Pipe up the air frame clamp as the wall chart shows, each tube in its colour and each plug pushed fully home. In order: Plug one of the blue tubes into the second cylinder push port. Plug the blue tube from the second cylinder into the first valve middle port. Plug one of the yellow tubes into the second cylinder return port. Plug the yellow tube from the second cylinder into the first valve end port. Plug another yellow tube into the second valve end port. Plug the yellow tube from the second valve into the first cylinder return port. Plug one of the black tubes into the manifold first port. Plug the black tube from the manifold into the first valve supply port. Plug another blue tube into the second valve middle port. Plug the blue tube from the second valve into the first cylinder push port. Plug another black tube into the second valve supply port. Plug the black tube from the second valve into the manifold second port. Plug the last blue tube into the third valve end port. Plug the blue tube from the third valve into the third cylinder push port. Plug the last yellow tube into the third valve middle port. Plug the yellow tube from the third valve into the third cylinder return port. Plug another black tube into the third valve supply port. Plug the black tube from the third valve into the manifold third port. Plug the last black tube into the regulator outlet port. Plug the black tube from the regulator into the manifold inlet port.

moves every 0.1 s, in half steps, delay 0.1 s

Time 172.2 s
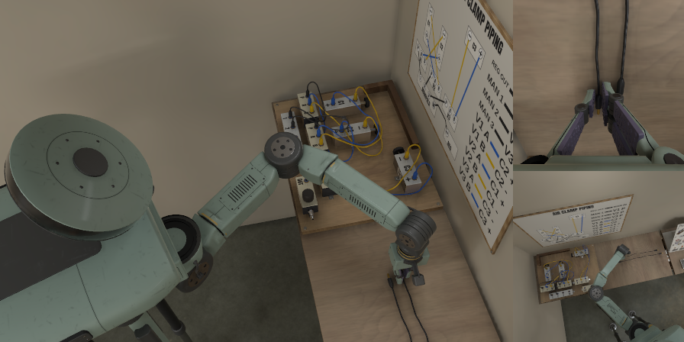C553 R561825406499600505401500486011e490756458

R498474502
R497444508498498498500
R490412529490486497500
R480392550480474497500
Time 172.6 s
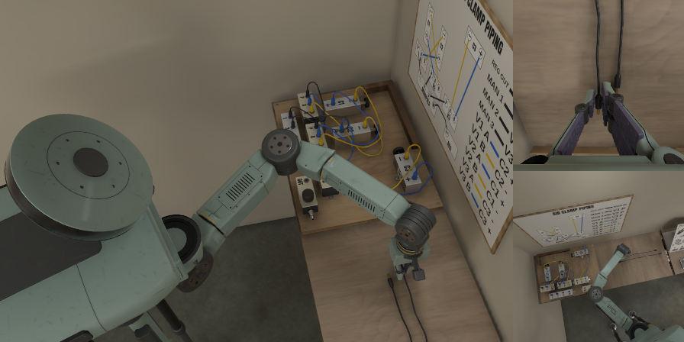C553 R560815408500600502401501483011e487752460

R473384570471462494500
R468388583465454491500
R461406595463448487500
R454424608460446481500
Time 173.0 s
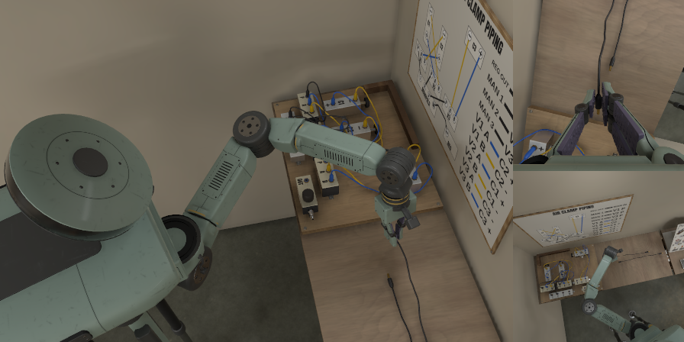C553 R555794422508598484409500458011e473748470

R447446620462442475500e343546570
R444462631462438471500e330562559
R441480629465440466500
R439486629469440464500
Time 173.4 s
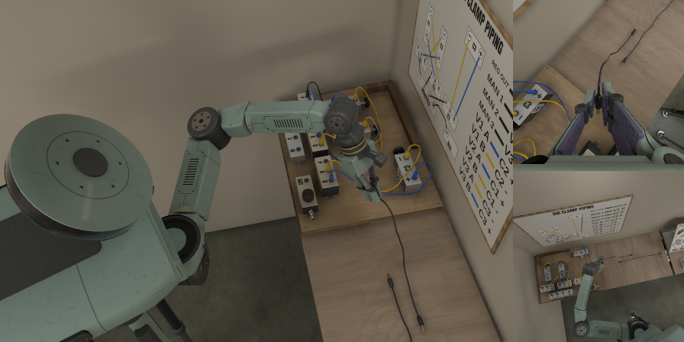C553 R544783447536587468435499424011e442755484

R437488629475440462500
R437490627481444461500
R437500627485448463500
R441514619490454467500
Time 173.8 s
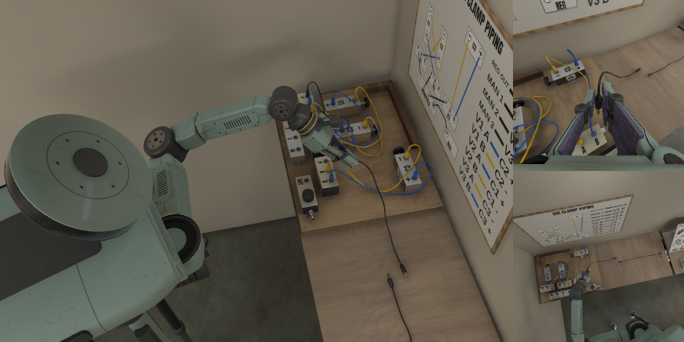C553 R531781474570567477470498404011e407771485

R451540600494462472500
R465560573498472478500
R479564546499482488500
R488554525
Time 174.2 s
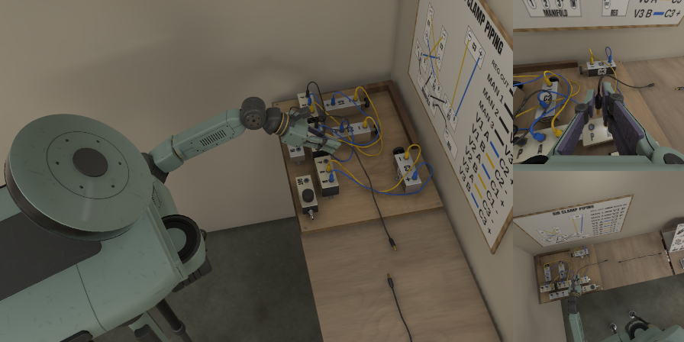C553 R522790493585552493494497400011e388788477

R495530510
R498512504
hold
hold
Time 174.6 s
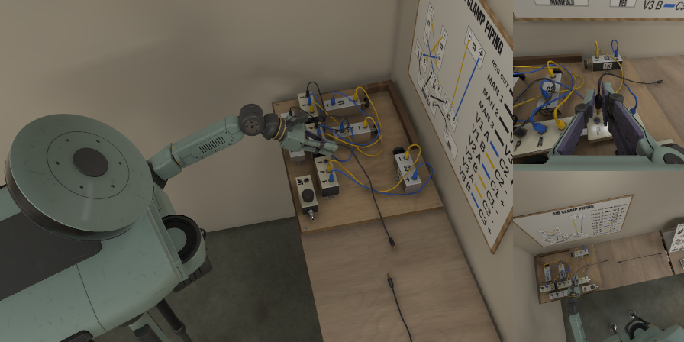C553 R521795495586552495496497400011e386793474

hold
hold
hold
hold
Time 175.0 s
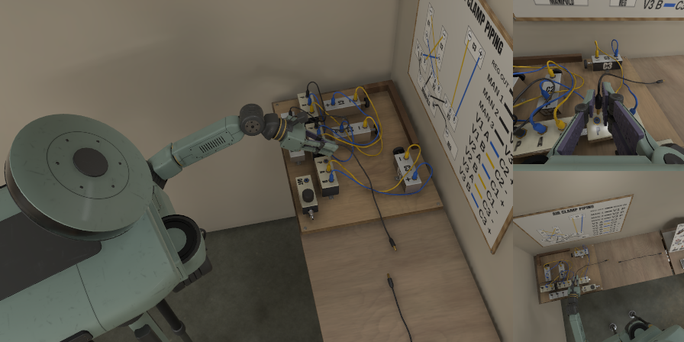C553 R521795495586552495496497400011e386793474

hold
hold
hold
hold
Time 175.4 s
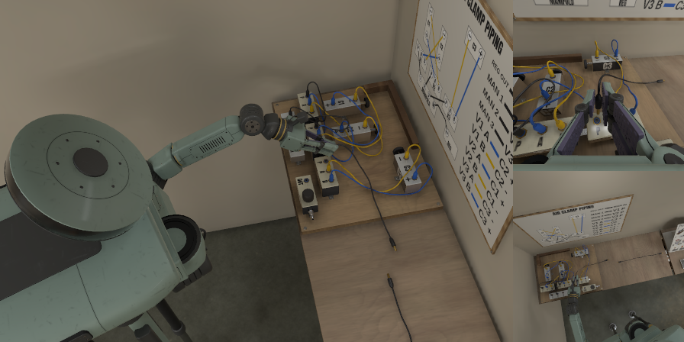C553 R521795495585552495496497400011e386793475

R500502500
R496516500
R494530500
R496534500
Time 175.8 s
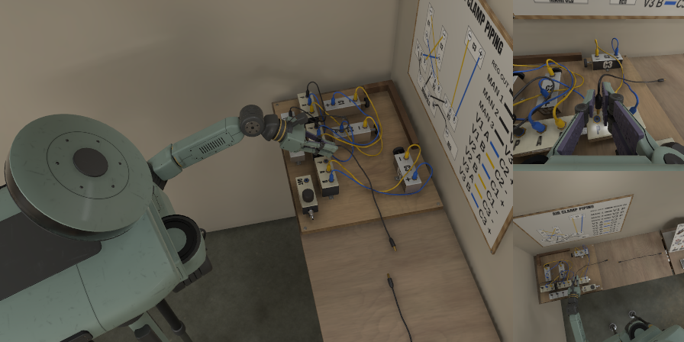C553 R520798495586551495496497400011e385795474

R498530500
R498522500
R498516500
R496510500
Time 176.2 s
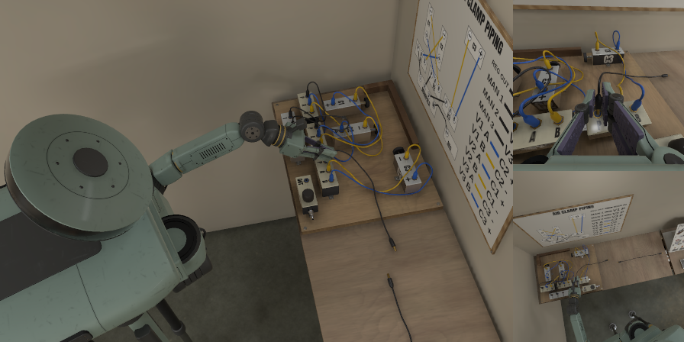C553 R520802495586551495496497400011e385798472

R490508499
R484508499
R482510499
R486518501
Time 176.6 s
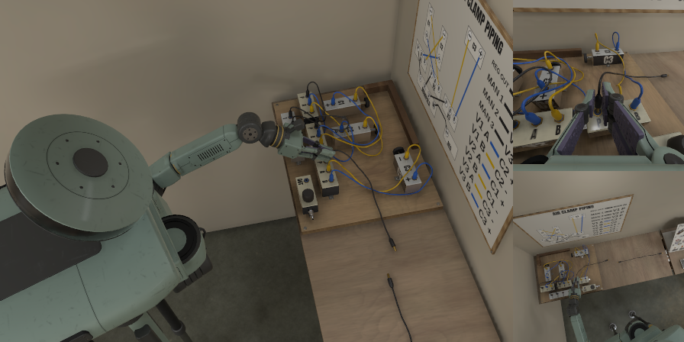C553 R518802495587550495496497400011e383799471

R494524500
R498528500500500500500
R500528500500500496500
R502530500
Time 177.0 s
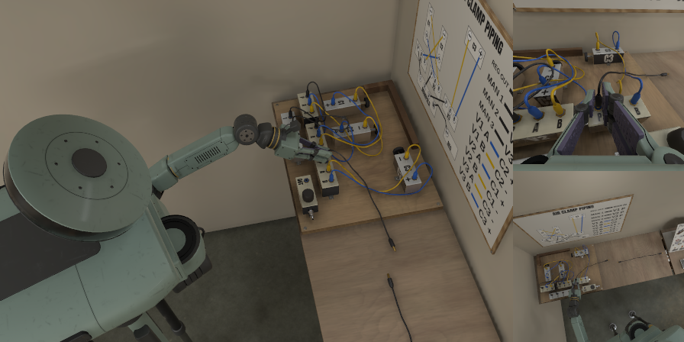C553 R516804495588547496496498400011e381803469

R504530500
hold
hold
R504508498
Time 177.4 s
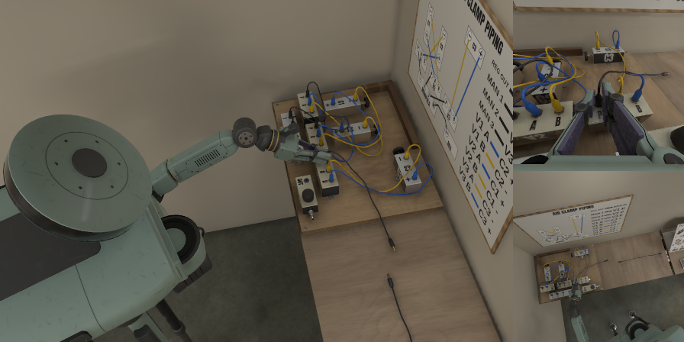C553 R516805495588546496496498400011e381804468

R504498498
R504496498
R504496498
hold
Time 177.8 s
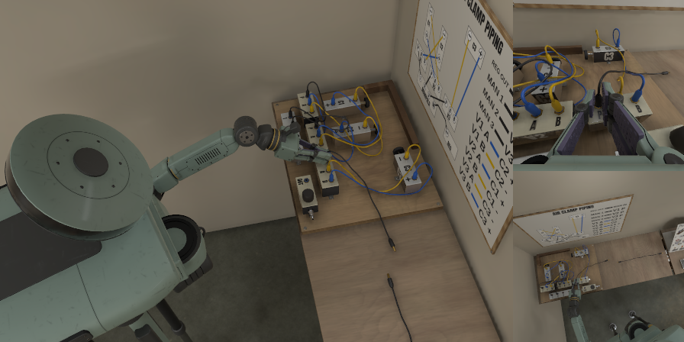C553 R516805495587549495496497400011e382802469

hold
R500500500500500500500
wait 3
R500500500500500500519
hold
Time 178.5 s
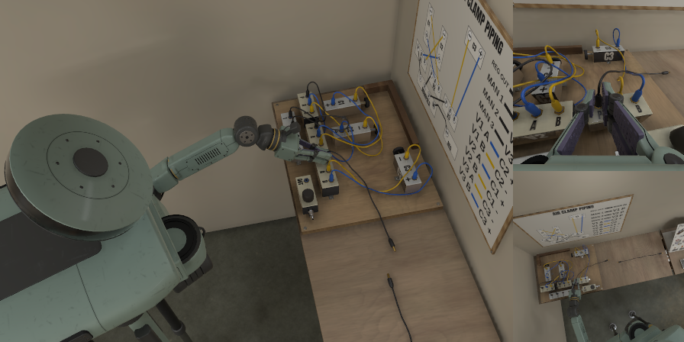C553 R516805495587549495496497400011e382802469

hold
hold
hold
hold
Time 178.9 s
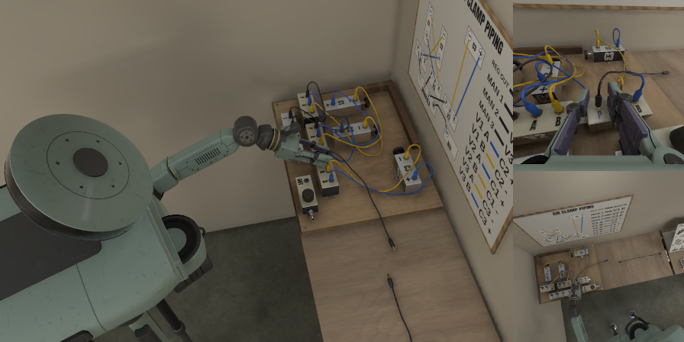C553 R516805495587549495496497400030e382802469

R492494499
R472478500498502498500
R465454491498494502500
R489426463499478514500
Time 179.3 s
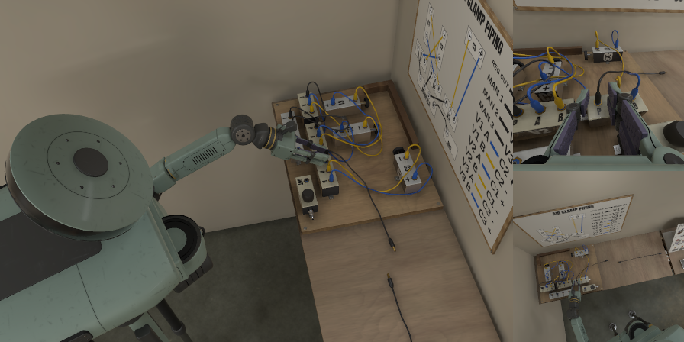C553 R513802495588548495496497400030e380802468

R521420436500464524500e507360542
R545444424496456528500e552366556
R553476430494452529500e591380557
R561490427490444531500e635370560
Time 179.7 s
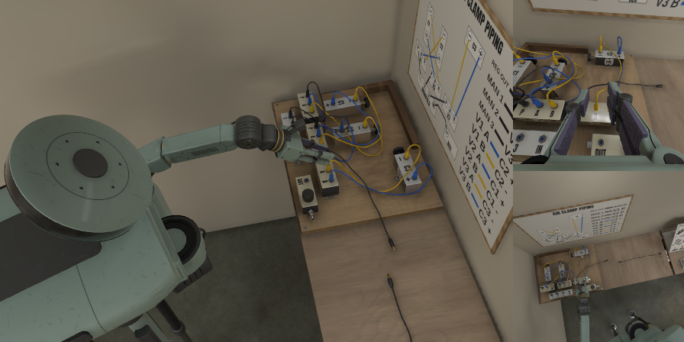C553 R517790483577562515522497403030e381780474

R565496425486436533500e676362549
R566500421481430536500e709366527
R565504425474430534500
R563502427472430530500
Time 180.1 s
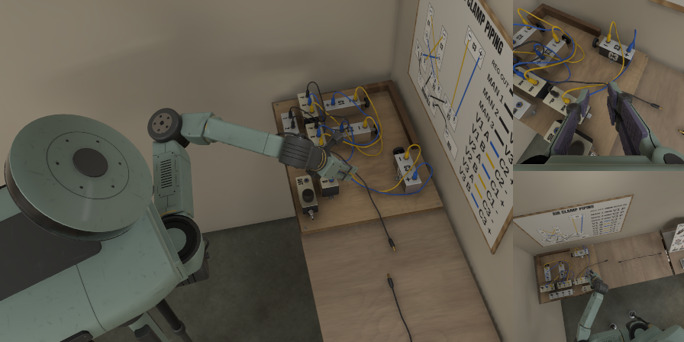C553 R530789467547581536563498422030e415752484

R561504427468428526500
R561512427464428523500
R559520429461430519500
R557536428459430513500
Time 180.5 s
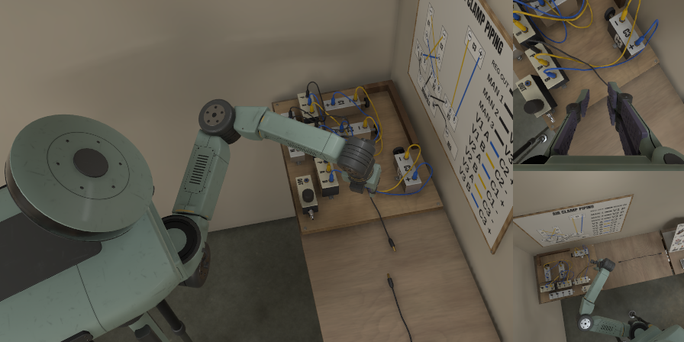C553 R543791452513595529593498464030e452742478

R555552430460432507500
R549570436462436501500
R542586445466442497500
R529584460476458496500
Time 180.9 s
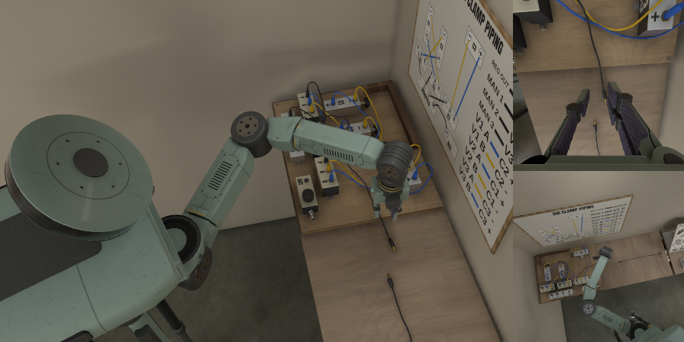C553 R554802438500600505599500512030e471749472

R518570473486476497500
R511544485494492496500
R506520494
R500504500500500498500
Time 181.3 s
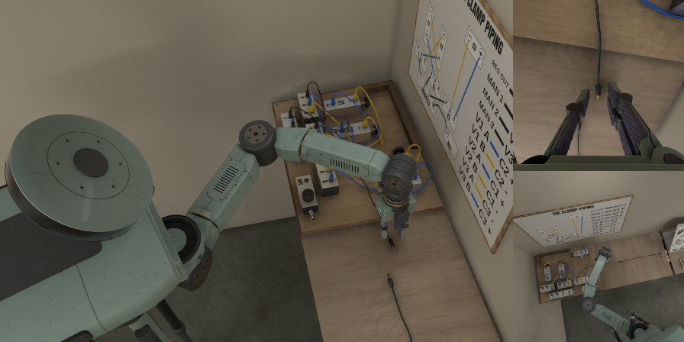C553 R558815433501600495596500527030e474759472

hold
hold
R498522504500504500489
R496544506500506500500
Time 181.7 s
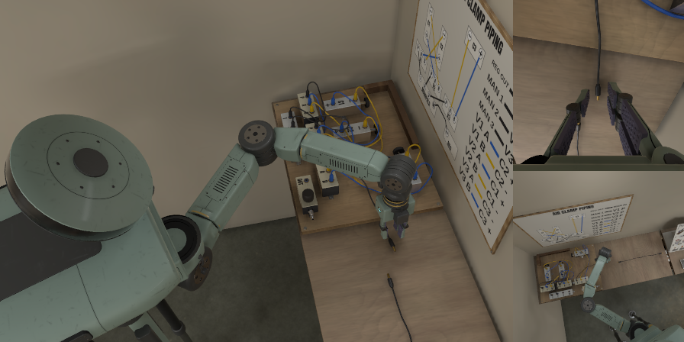C553 R558815433502600495596500527030e474759472

R498552506
R500542504
R500522500
R498508500
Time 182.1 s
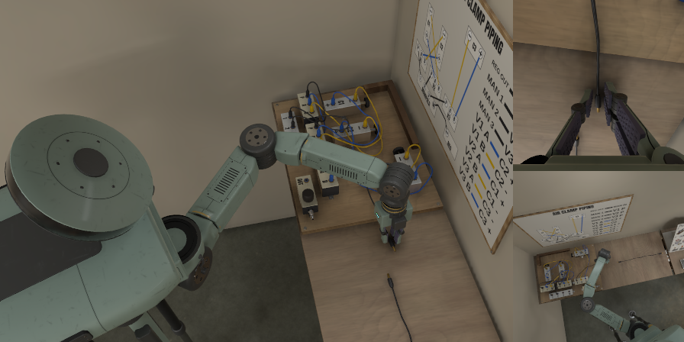C553 R557824434501600495597500524019e474763473

hold
hold
R500500500500500500481
hold
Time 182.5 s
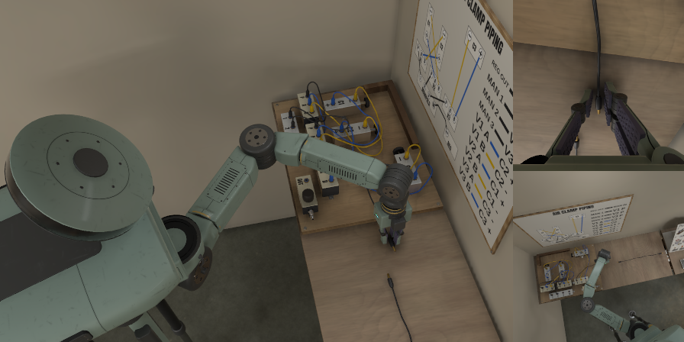C553 R557825434501600495597500524019e473764473

hold
hold
hold
hold
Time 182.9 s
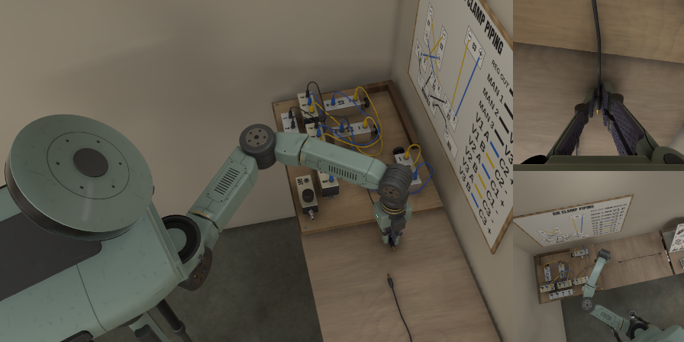C553 R557825434501600495597500524011e473764473

R500494500
R498472504
R495442510502504500500e496480500
R486408525508516501500e492456499
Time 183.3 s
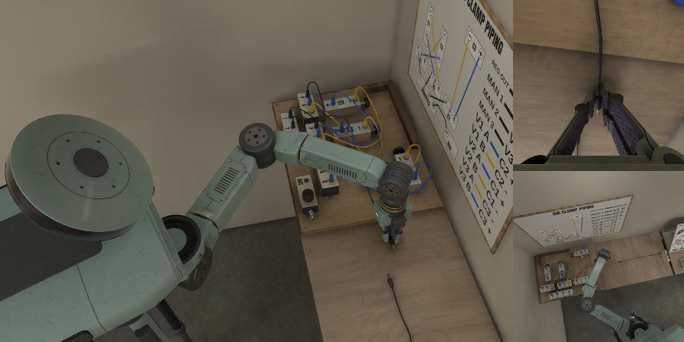C553 R557819435502600496597499523010e473762473

R475388542516528503500
R466384559524538502500
R457390567530546502500
R448406584536552499500
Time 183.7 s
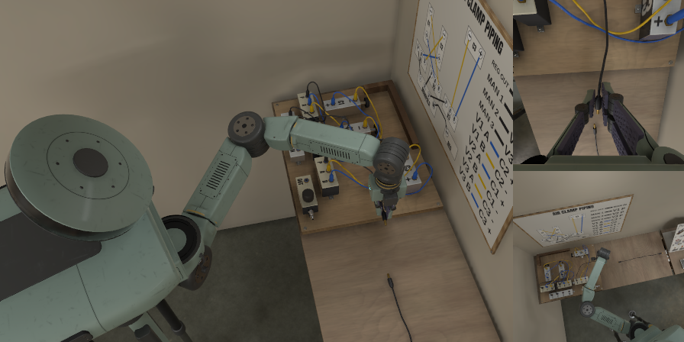C553 R551799444501600508600498502010e469751473

R441426593538556495500
R434450605537558489500
R428466612537562485500e352498539
R424482616537564481500e332526537
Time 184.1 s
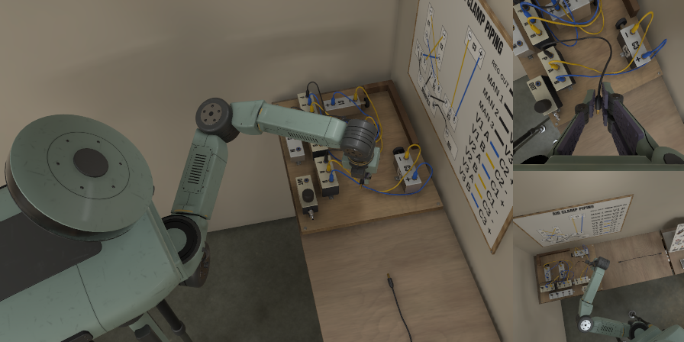C553 R539785464515594532593498462010e450740478

R422488616534564477500e312556528
R424492614530562472500e302586511
R422492616528562470500e303612491
R422490616522560468500e325628469
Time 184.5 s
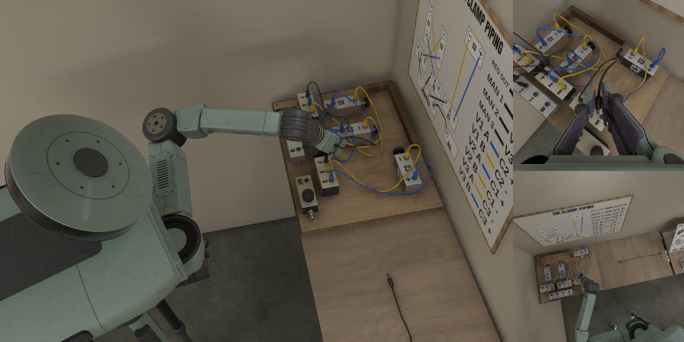C553 R523782488547579538566497425010e412751483

R421494620520556466500
R423510618516552469500
R426532614512548471500
R444562588506538475500
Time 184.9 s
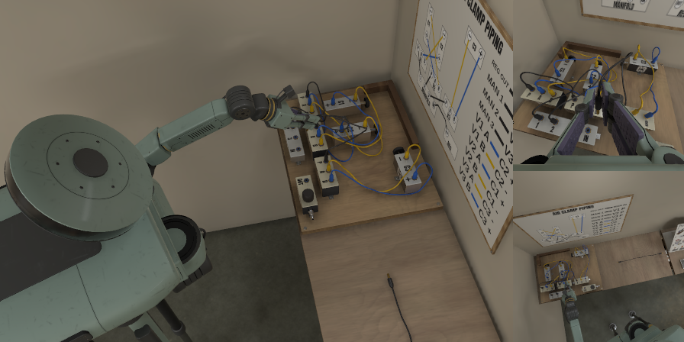C553 R506783512576561522531497405010e382778475

R460582561505528482500
R480578532503516490500
R491558517
R496532506
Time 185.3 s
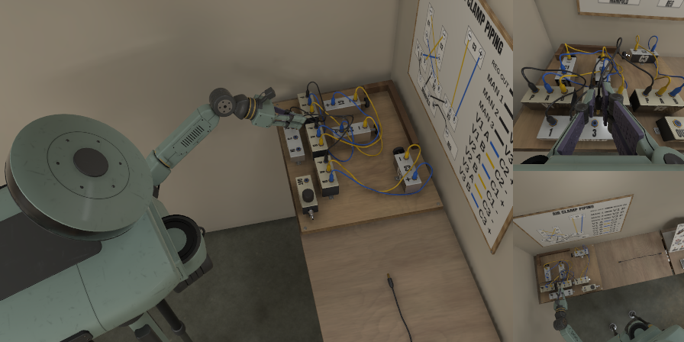C553 R499798524586551510513497401010e380802468

R500512500
R500502498
hold
hold
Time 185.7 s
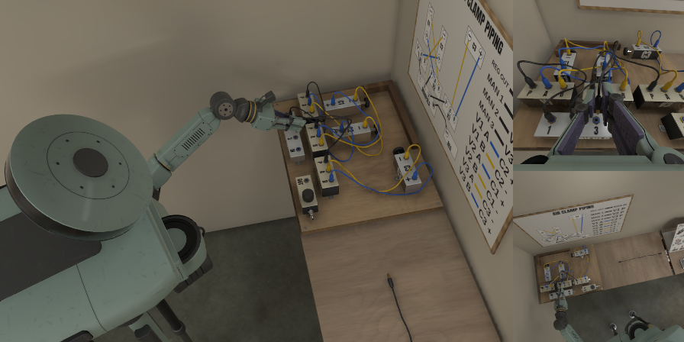C553 R499800524585552510514497401010e380802468

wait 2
R496512500
R494524502
R494530502
R498528500
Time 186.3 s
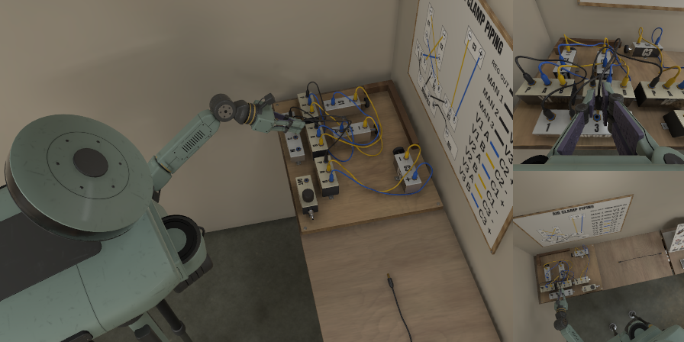C553 R498803525585551510513497401010e380804467

R500524498
R500516500
R494508500
R490506499
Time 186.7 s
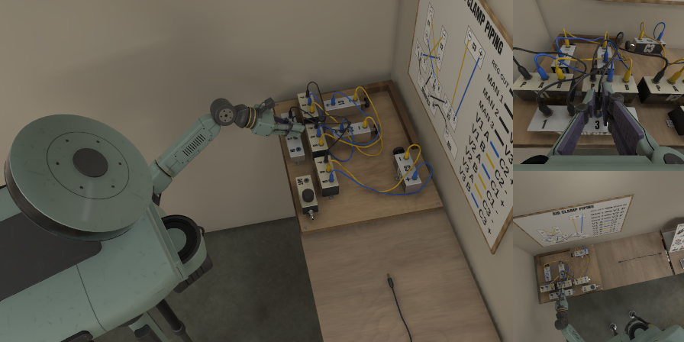C553 R498807525585551510513497401010e379807466

R486506497
R484508497
R488516499
R492522501
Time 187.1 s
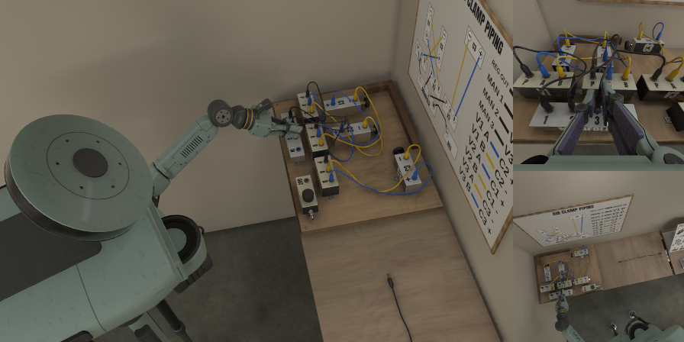C553 R496807524586550510513497401011e378807464

R496522500500500498500
R498522500500500496500
R500524502
R502526502
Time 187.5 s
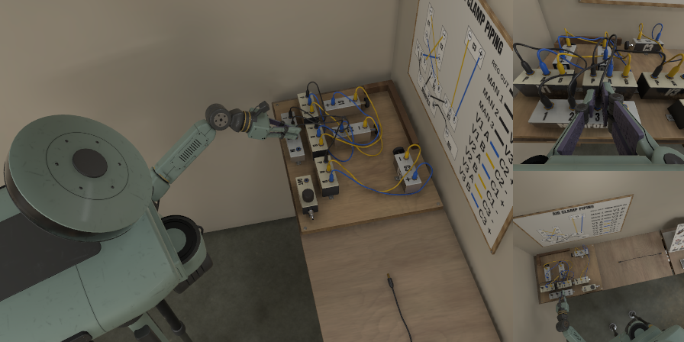C553 R495808524588547511514497401010e378811462

hold
hold
R502506500
R502496500
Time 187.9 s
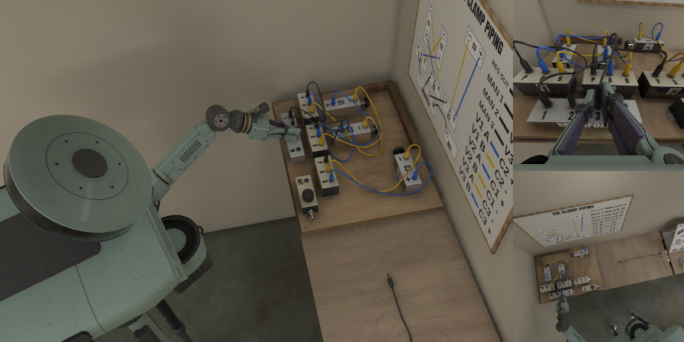C553 R495809524588547511514497401010e378812462

R500494500
R500494500500500500500
hold
hold
R500500500500500500500
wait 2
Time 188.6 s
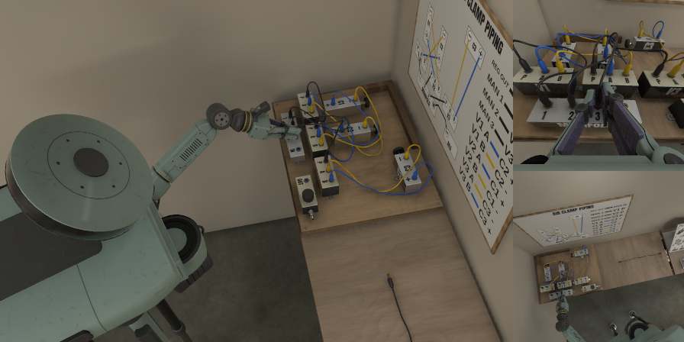C553 R495809524587549510513497401010e378810462

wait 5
R500500500500500500519
hold
hold
hold
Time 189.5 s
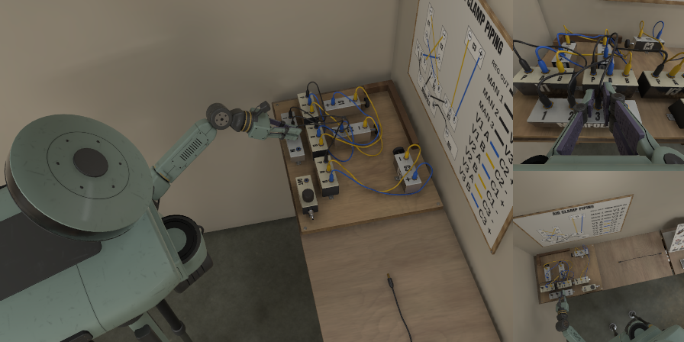C553 R495809524587549510513497401017e378810462

hold
hold
R494496498
R474480496500500498500
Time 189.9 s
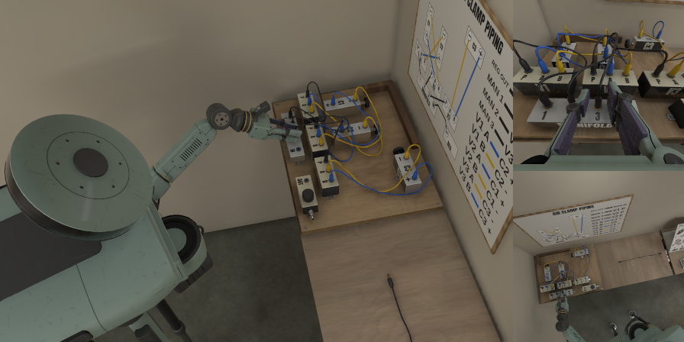C553 R495809524587549510513497401030e378810462

R457458485500502500500
R473428460500510506500
R509410429501520514500
R543420403499530520500
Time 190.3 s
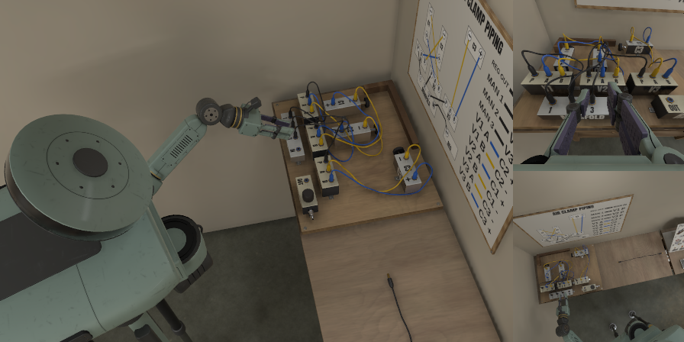C553 R489798519586551506509497400030e374807461

R562444387500536526500
R571470376502542530500
R575490372506546532500
R576500368509552533500
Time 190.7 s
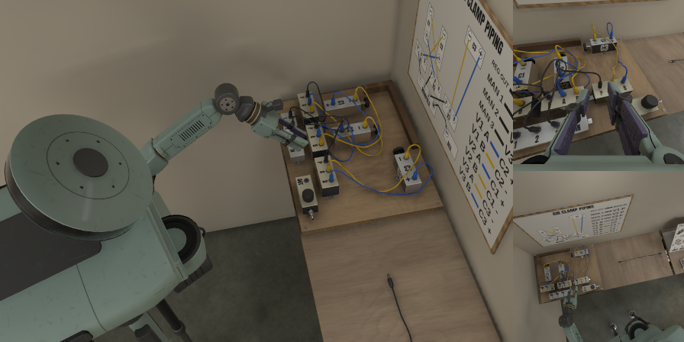C553 R502788495573567486484498401030e379789472

R575502372512554533500
R576502368517556535500
R575502370518554533500
R574502368522556530500
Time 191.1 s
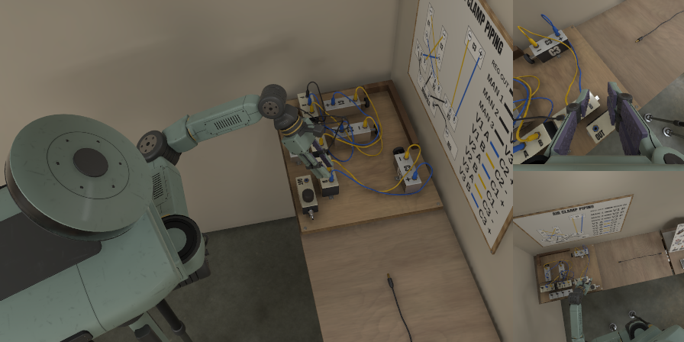C553 R519789465542586470444499417030e409768485

R572504366526556528500
R572506366530554526500
R570506366530552522500
R568514369529550518500
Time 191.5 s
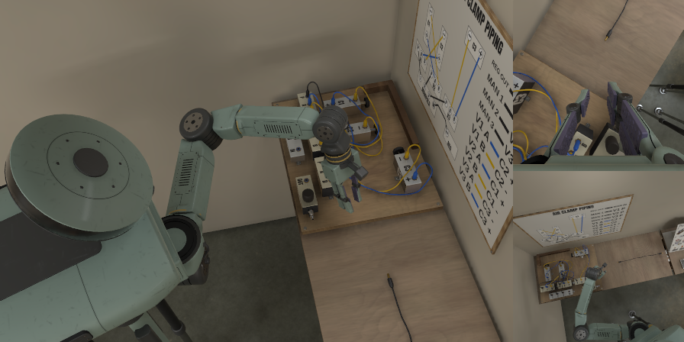C553 R533790440516596476419499441030e436756485

R567528371531548514500
R563550375529544510500
R556566386527540506500
R547580404522532504500
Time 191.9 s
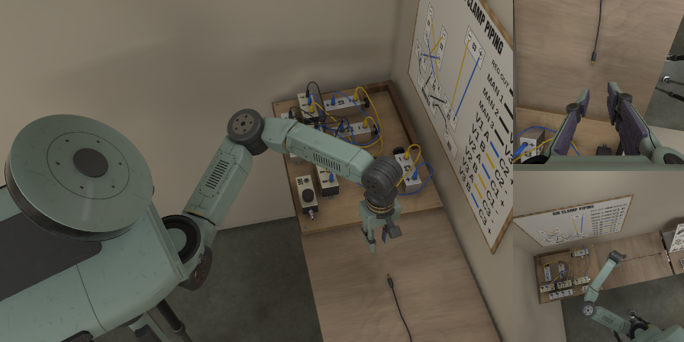C553 R546797414501600494404499471030e470747472

R538584423516524501500
R526574448510514499500
R516554471504506498500
R507528487500502498500
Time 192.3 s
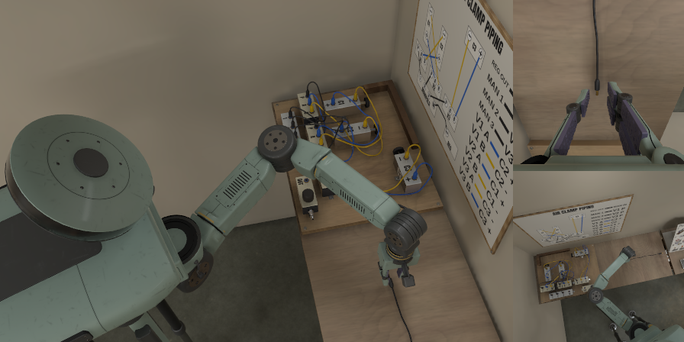C553 R553814399499600506401500487030e489751458

hold
hold
hold
R500522498504500500489
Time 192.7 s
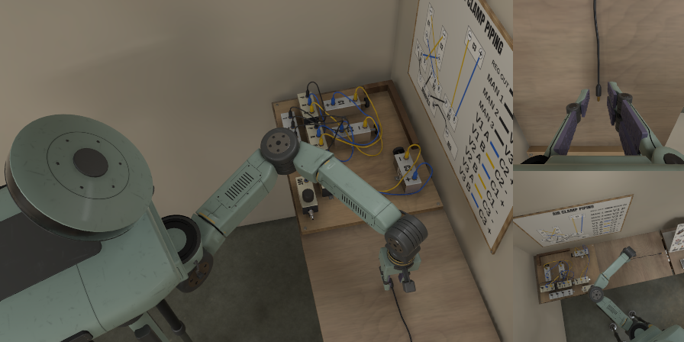C553 R553815399499600505401500487030e489752458

R500544496506500502500
R500550496
R500540500502500500500
R500520500
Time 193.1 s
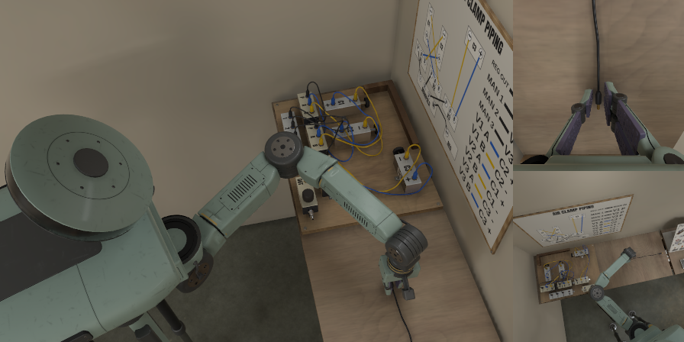C553 R554823398499600508401500487019e491754457

hold
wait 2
R500502500500500500481
hold
hold
